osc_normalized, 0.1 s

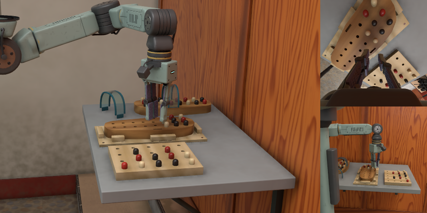R 672 -232 82, 0 0 -100, 74 -67 0, 24. Camera 483 -1427 465, 15 95 -29, 99 -15 3

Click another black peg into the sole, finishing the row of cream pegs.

[-0.057, -0.109, 0.006, 0.000, 0.000, 0.000, 0.60]
